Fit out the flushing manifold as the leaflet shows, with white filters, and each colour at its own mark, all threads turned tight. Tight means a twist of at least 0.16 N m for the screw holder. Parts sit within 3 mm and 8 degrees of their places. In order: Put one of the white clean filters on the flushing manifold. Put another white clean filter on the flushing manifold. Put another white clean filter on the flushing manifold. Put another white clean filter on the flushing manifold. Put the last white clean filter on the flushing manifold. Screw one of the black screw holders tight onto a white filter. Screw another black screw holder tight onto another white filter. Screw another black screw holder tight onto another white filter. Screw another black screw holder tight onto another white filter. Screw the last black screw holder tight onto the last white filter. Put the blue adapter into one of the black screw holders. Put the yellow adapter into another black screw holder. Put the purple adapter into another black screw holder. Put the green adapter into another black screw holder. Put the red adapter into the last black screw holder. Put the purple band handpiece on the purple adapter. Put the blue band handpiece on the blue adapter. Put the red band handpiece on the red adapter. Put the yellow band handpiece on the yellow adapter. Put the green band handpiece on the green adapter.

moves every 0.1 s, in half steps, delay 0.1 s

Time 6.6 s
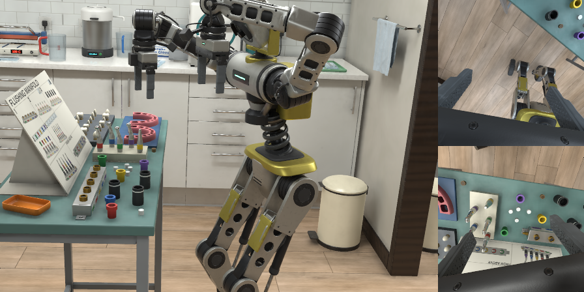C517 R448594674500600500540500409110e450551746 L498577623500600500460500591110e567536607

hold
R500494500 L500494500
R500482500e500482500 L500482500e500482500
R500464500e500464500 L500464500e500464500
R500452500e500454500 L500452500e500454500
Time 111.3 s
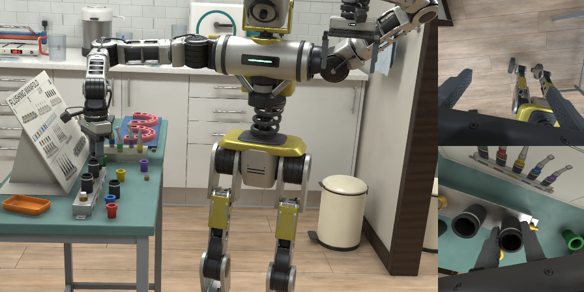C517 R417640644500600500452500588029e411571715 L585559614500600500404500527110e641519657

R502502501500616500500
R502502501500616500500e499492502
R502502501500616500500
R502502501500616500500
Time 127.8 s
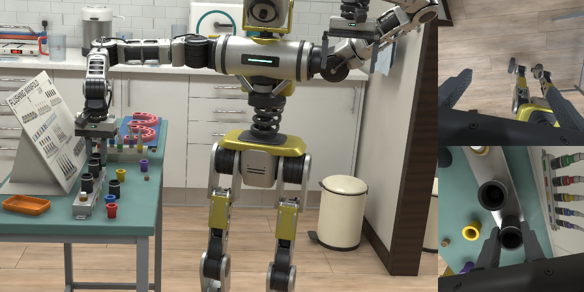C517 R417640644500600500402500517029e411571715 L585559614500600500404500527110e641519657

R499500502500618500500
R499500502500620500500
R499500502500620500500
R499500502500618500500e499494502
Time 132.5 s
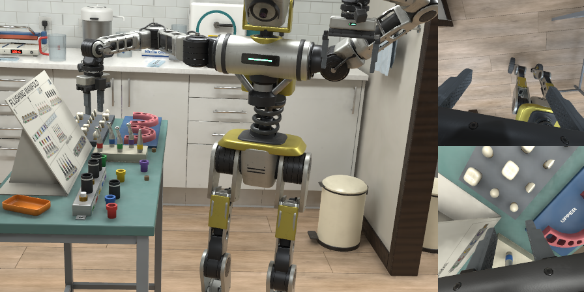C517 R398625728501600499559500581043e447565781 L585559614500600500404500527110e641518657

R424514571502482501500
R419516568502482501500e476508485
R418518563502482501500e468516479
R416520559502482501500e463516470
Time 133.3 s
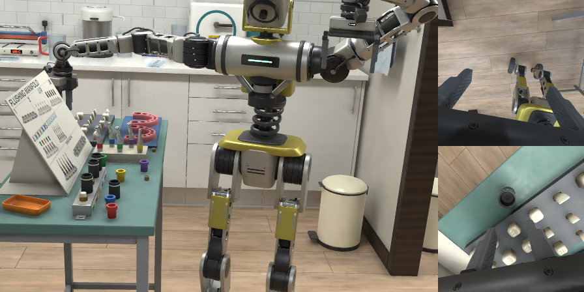C517 R365633757501600500537500593043e435569771 L585559614500600500404500527110e641519657

R478528507502496501500
R492516501
hold
R500500497
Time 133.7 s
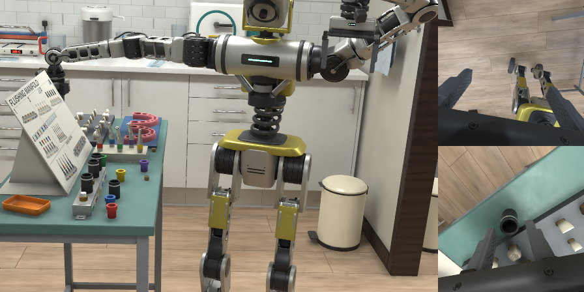C517 R359638761500600500533500594043e430572765 L585559614500600500404500527110e641519657

hold
R500504497
R500518497
R501536496
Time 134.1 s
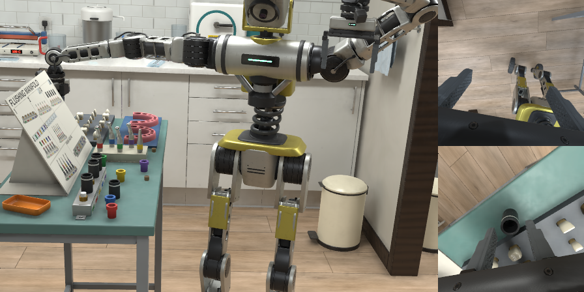C517 R359639760500600500533500594043e430572765 L585559614500600500404500527110e641519657

R500542497
R500538497
R500528500
R500520500
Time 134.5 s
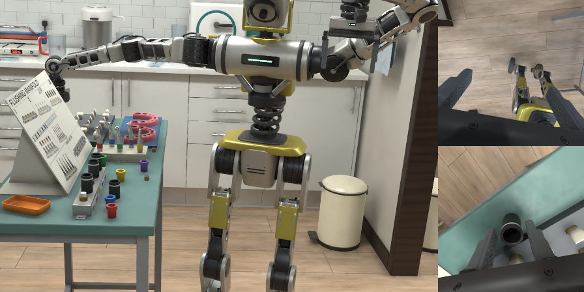C517 R359647759500600500533500594043e429575764 L585559614500600500404500527110e641519657

hold
R500502500
hold
R500500500500500500460
R500500500500500500460
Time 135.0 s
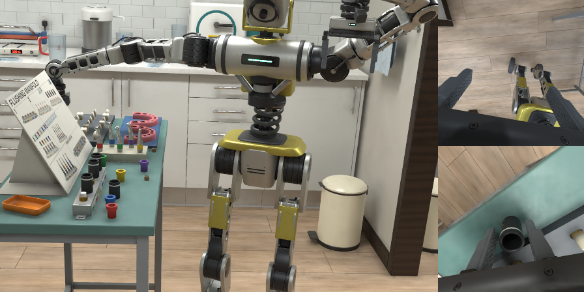C517 R359649759500600500533500594043e428575763 L585559614500600500404500527110e641519657

R500500500500500500460
R500500500500500500490
R500500500500500500490
R500500500500500500490
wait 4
R500474500
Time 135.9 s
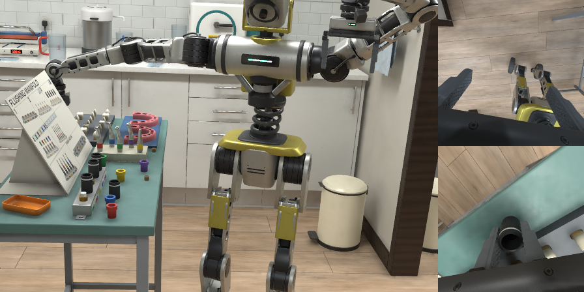C517 R359649759500600500533500594029e428576763 L585559614500600500404500527110e641519657

R503446500500498500500
R517426493500488500500e520472528
R533418484500474500500e534472540
R556426469500454500500e547474549
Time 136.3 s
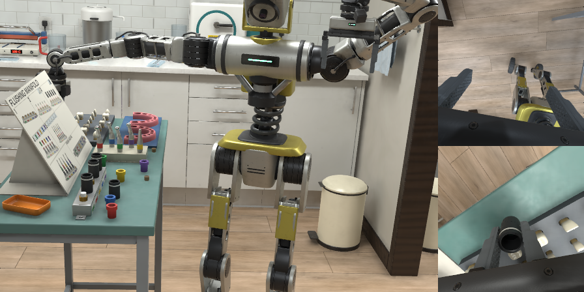C517 R361637758499600500527500596029e431571767 L585559614500600500404500527110e641519657

R575440457500438497500
R584454446500426497500
R585466439498420499500
R584472432498414499500e533496523
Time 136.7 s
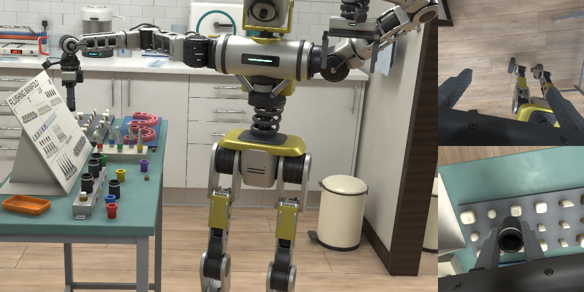C517 R377625748499600501479499598029e441565777 L585559614500600500404500527110e641518657

R579478426500410497500e524498515
R574482419500408497500e506498505
R570486415500406497500e494500498 Le501498498
R562490408498402499500e479500484
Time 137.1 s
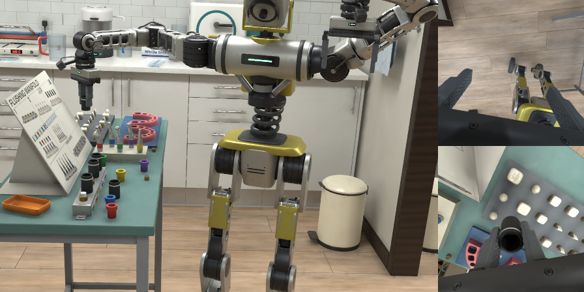C517 R393619732499600500423499564029e447564780 L585559614500600500404500527110e641518657

R558492404498402499500e467506477
R550492400500402497500e452500463
R542496398498402499500e445498454
R537500397500402500500e438508443
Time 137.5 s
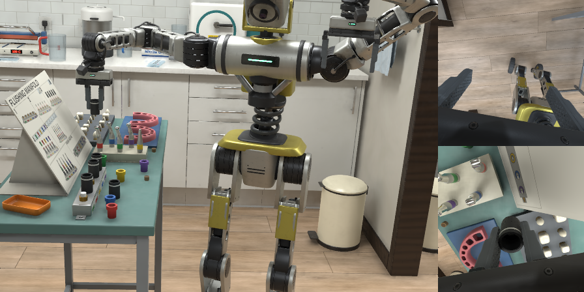C517 R404618711500600500400500495029e440564775 L585559614500600500404500527110e641519657

R534498394500402500500e436508433
R527500393500404500500e435502419
R523502392498404499500e439504412
R520504392498404499500e446506404
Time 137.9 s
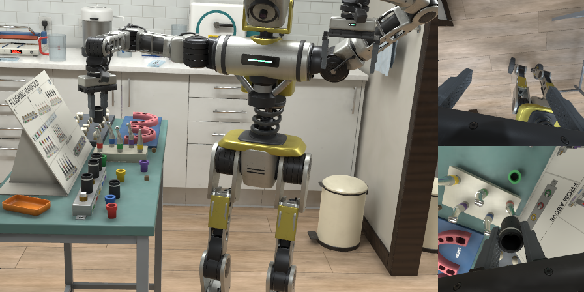C517 R410618687500600501430500429029e426565761 L585559614500600500404500527110e641519657

R517506393500406500500
R516508391500406500500
R514508393498406499500
R512510393497406500500
